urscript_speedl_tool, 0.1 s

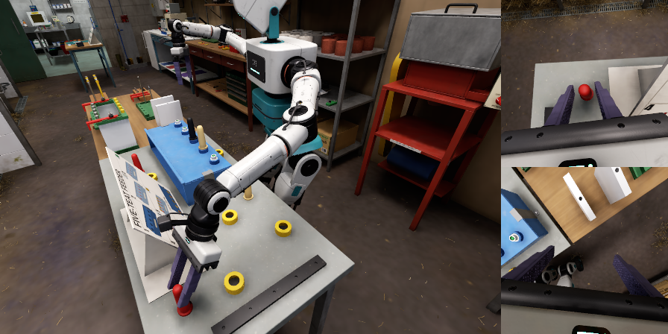R -381 367 1410, 0 100 0, 17 0 99, 128. L -196 567 307, -39 87 -31, -63 0 78, 45. Base. Camera 643, -3 57 82, 100 4 0

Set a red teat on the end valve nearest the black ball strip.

speedl(in_tool([0.000, 0.000, 0.000, 0.00, 0.00, 0.00]), a=5) # right
rq_move(0) # right
speedl(in_tool([-0.039, 0.006, 0.049, 0.00, 0.00, 0.00]), a=5) # left
rq_move(172) # left
set_base([0.000, 0.000, 0.00])
